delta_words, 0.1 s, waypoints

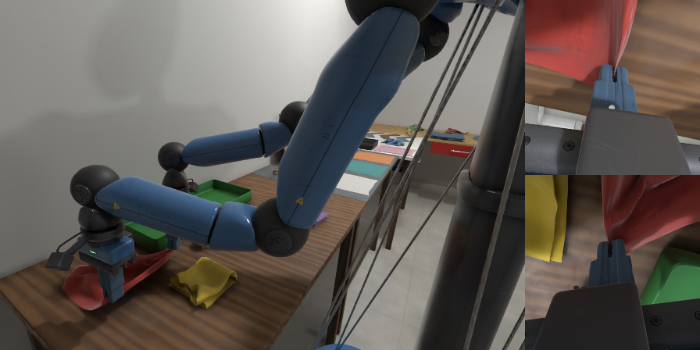R -211 403 615, -2 99 -14, -99 0 12, 2. L -276 404 438, 0 100 0, 90 0 -43, 3. Base. Camera 456, 1 32 95, 100 -4 0

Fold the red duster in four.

R up 13 tipaway 0 close 1 L up 12 tipaway 0 close 1 B500500500
